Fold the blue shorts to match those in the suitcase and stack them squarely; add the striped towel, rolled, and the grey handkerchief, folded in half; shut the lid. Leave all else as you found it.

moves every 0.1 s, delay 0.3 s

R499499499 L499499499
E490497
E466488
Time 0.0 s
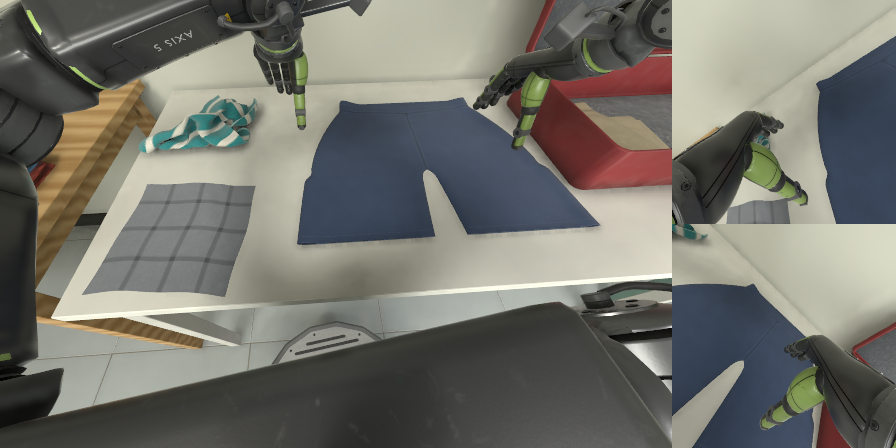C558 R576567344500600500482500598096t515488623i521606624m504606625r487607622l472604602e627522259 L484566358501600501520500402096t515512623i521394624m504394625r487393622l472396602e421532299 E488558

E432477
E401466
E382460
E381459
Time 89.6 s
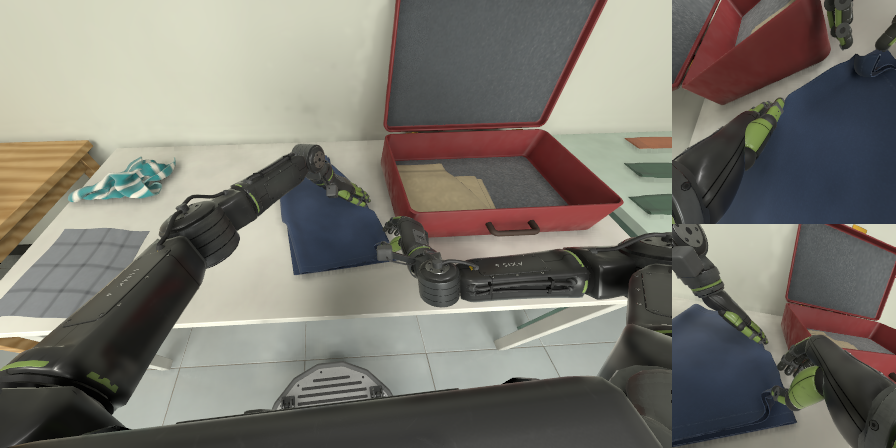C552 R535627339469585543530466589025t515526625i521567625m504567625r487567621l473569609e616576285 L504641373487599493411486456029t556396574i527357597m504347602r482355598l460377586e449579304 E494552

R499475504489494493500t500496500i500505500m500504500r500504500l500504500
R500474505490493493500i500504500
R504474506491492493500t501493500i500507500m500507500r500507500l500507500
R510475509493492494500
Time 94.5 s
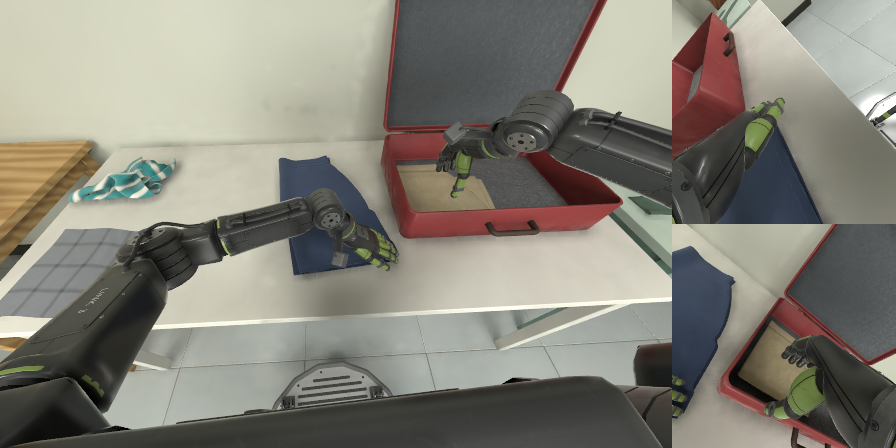C552 R569595356500600500496500600073t515503625i521591625m504590625r487591622l472593608e625549277 L517641326486599498402486487029t556396574i527357597m504347602r482355598l460377586e430588299 E494552

L498481500e498489505
L497484501e498491504
L498490500
L499495499
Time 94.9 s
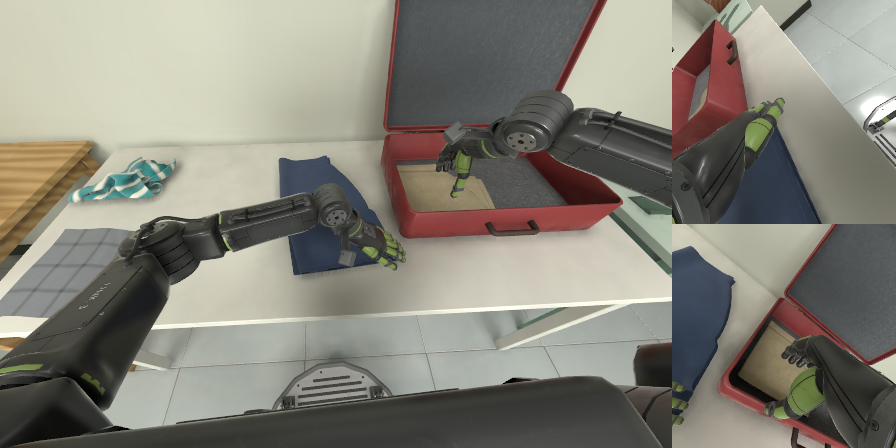C552 R569594356500600500496500600073t515503625i521591625m504590625r487591622l472593608e625549277 L519634325486599498402486487029t556396574i527357597m504347602r482355598l460377586e431584301 E494552

L499498499
hold
hold
L495497503501497499500
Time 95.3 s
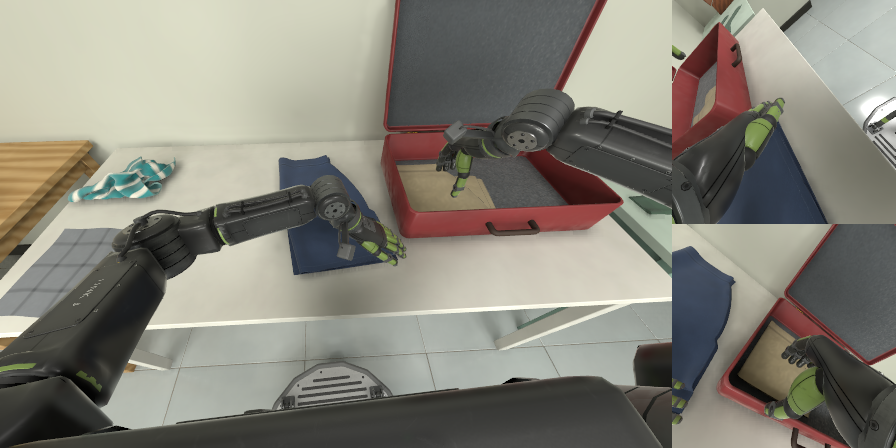C552 R569594356500600500496500600073t515503625i521591625m504590625r487591622l472593608e625549277 L518632325486599498402486487029t556396574i527357597m504347602r482355598l460377586e430583301 E494552

L490494507501493499500
L485491512500488499500
L482489516501484499500
L481488517501483499500
L480488517501483498500
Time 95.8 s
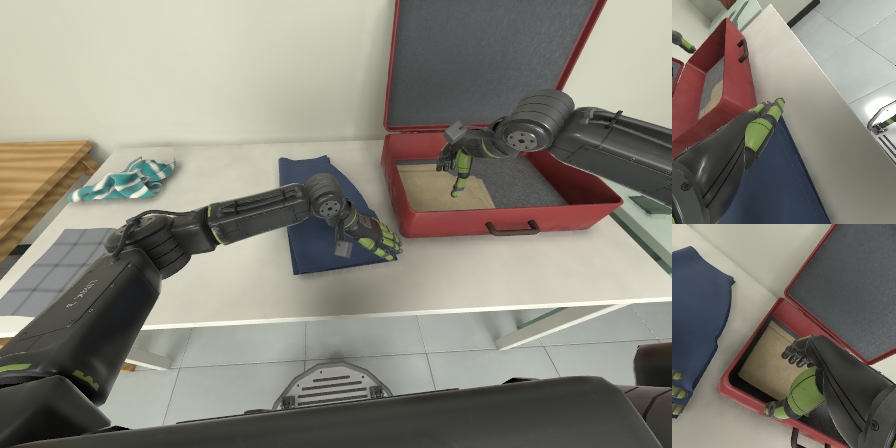C552 R569594356500600500496500600073t515503625i521591625m504590625r487591622l472593608e625549277 L516630328487599498403487480029t556396574i527357597m504347602r482355598l460377586e428582301 E494552

L480490517501483498500
L480491516501483499500
L481491516501483499500
L481492517501483499500
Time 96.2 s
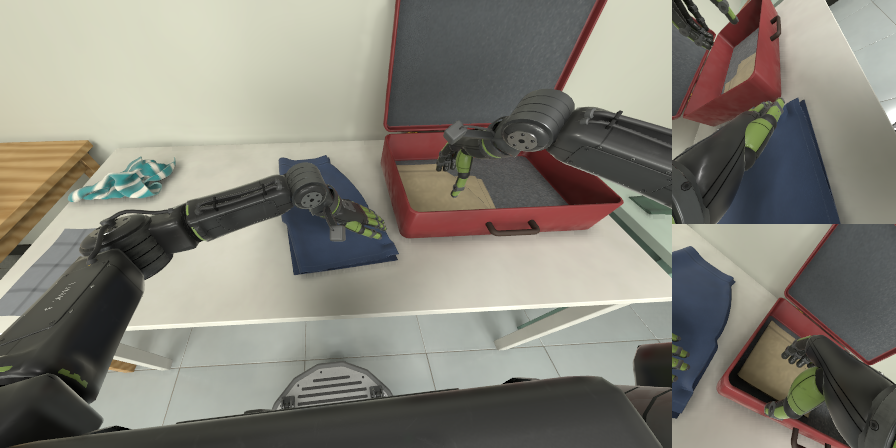C552 R569594356500600500496500600073t515503625i521591625m504590625r487591622l472593608e625549277 L508626335491599496411490456029t556396574i527357597m504347602r482355598l460377586e422581299 E494552

L481494517501483499500
L481495517501483499500
L482497516501483499500
L482498516501483499500
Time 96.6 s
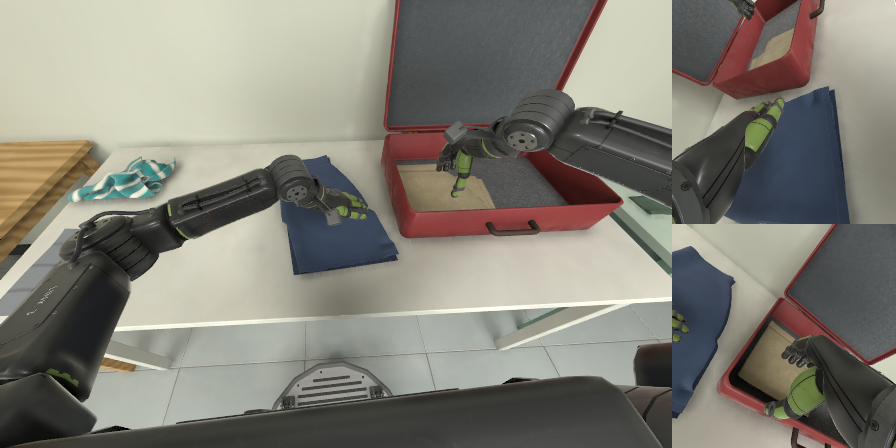C552 R569594356500600500496500600073t515503625i521591625m504590625r487591622l472593608e625549277 L500622343494600495425492434029t556396574i527357597m504347602r482355598l460377586e417580298 E494552

L482499516501483499500e495498498
L482499516502483500500
L482499516502483500500
L483499516502483499500
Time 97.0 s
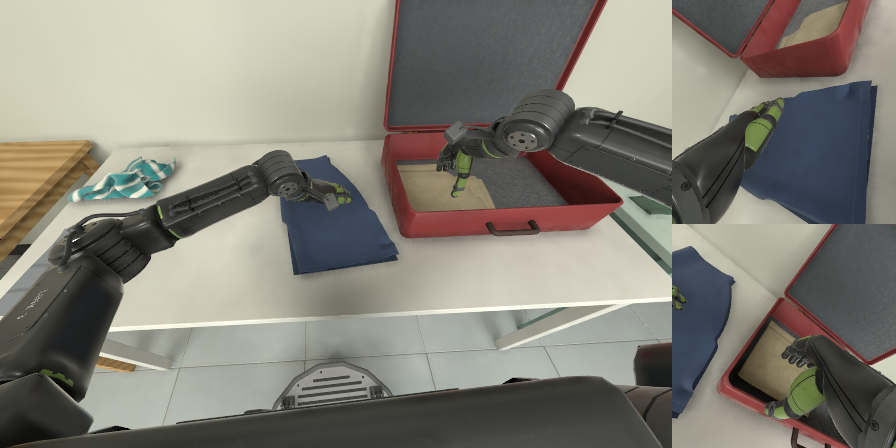C552 R569594356500600500496500600073t515503625i521591625m504590625r487591622l472593608e625549277 L492621351497600495445494417029t556396574i527357597m504347602r482355598l460377586e414580297 E494552

L483499516502483499500
L483499515501483500500
L484499515501483500500
L484499516502483500500
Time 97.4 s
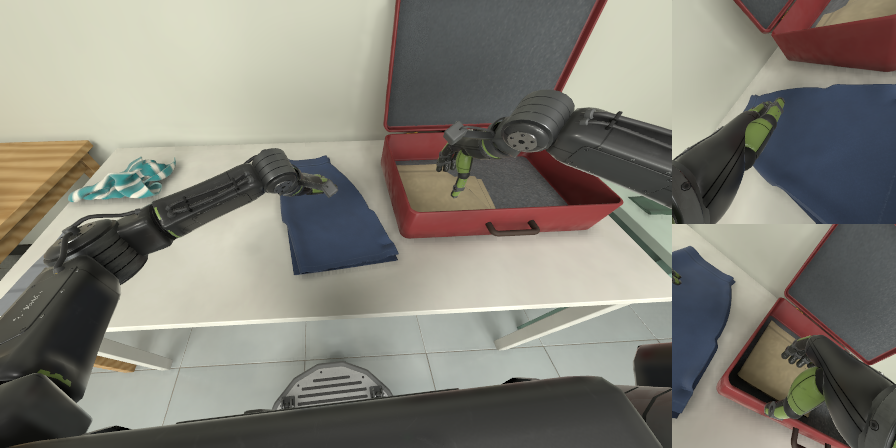C552 R569594356500600500496500600073t515503625i521591625m504590625r487591622l472593608e625549277 L485622358499600497469497405029t556396574i527357597m504347602r482355598l460377586e413580296 E494552

L484499516502483500500
L484499515502484500500
L486499512501487500500
L491499508501491500500
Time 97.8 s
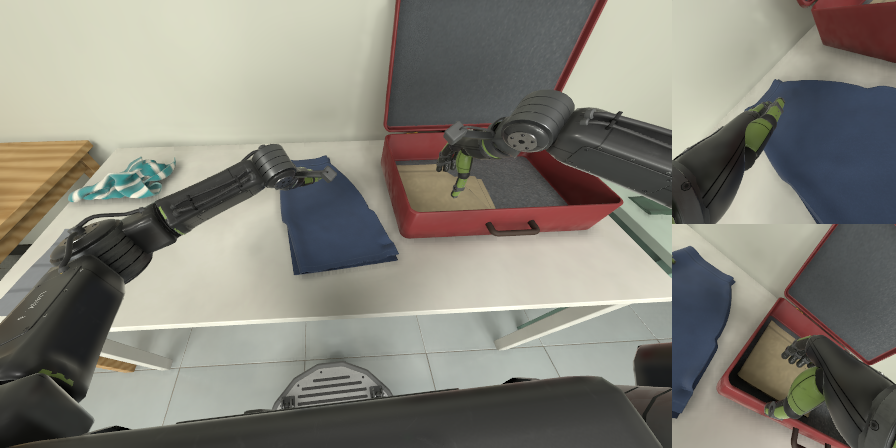C552 R569594356500600500496500600073t515503625i521591625m504590625r487591622l472593608e625549277 L478622366500600499494499400029t556396574i527357597m504347602r482355598l460377586e414580296 E494552

L495499504501495500500
hold
hold
hold
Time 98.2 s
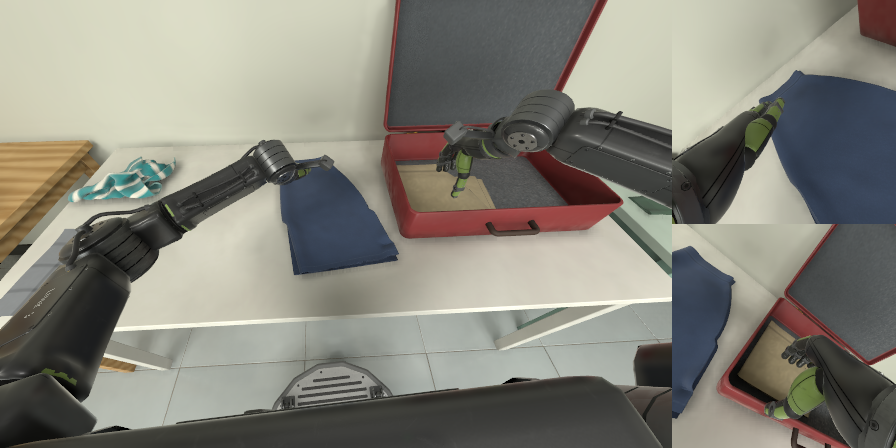C552 R569594356500600500496500600073t515503625i521591625m504590625r487591622l472593608e626549277 L473622371500600500512500401029t556396574i527357597m504347602r482355598l460377586e416581297 E494552

Lt503502501i499502502
Lt518519511i498509510m500506506r501502502
Lt521547530i496518517m500520516r502510510l502503503
Lt499574543i496526520m500536521r503518515l506509510
Lt456588539i497526516m500530514r504529518l508511511
Lt442569520i498519510m500521507r503521512l508511510
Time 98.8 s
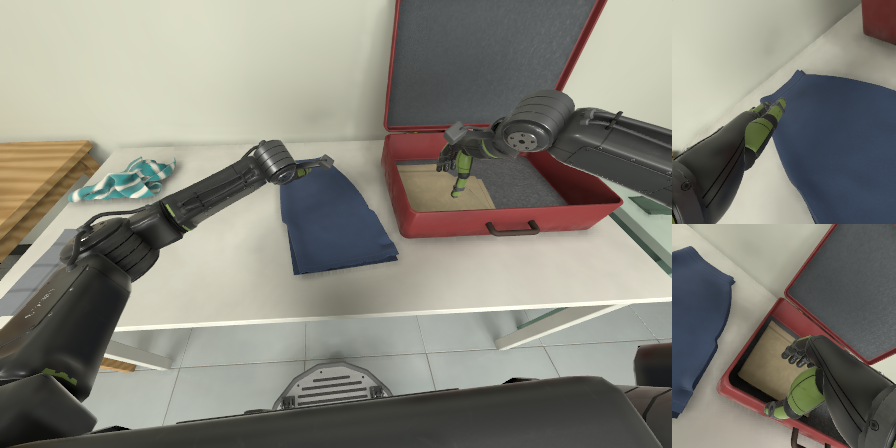C552 R569594356500600500496500600073t515503625i521591625m504590625r487591622l472593608e625549277 L473622371500600500512500401032t562401578i526360601m504349603r482356598l460377586e416581297 E494552

Lt460540502m500513502r502517507
Lt485517497m500508501r501509503l503505504
Lt492506498l502504503
L499502499t494501499i500502500m500502500r500503501l502504502e500498501
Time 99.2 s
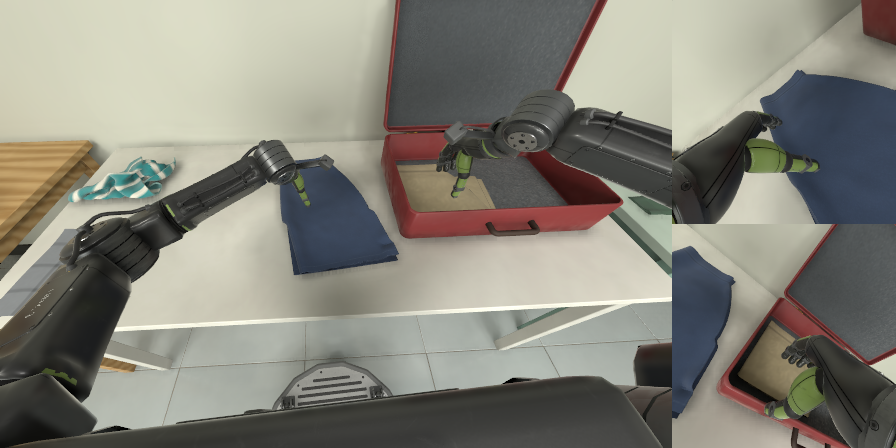C552 R569594356500600500496500600073t515503625i521591625m504590625r487591622l472593608e625549277 L473622371500600500512500401096t528502626i521392623m504388625r487386619l469390599e416581297 E494552

L499507498t496499500l501503502
L499513498t498497501i500503501m500504500r500504500l500503502
L499519499
L500522499t500494501i500505501m500501500r500504500l500503502
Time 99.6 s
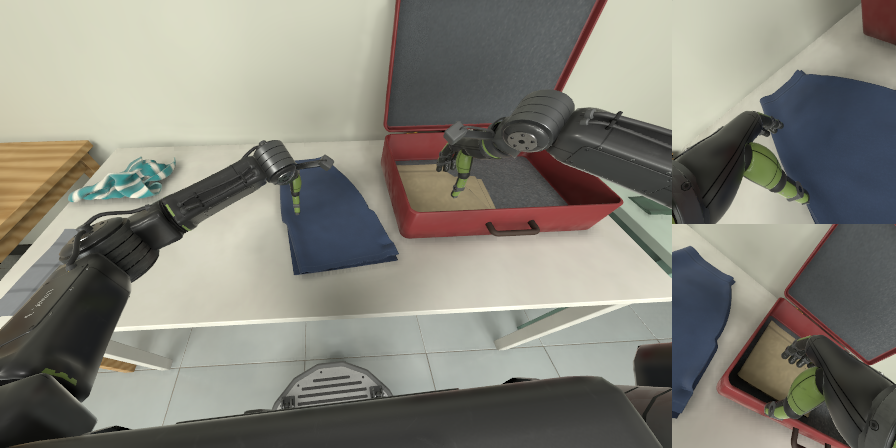C552 R569594356500600500496500600073t515503625i521591625m504590625r487591622l472593608e625549277 L473623371500600500512500401096t516511623i521396624m504394625r487394622l472396602e416580297 E494552

L499523499501499500500t500489502i500507501m500500501
L499521498t500496501i500502500m500502500
L499516498500500500500t500503500i500498500m500503500
L500509499
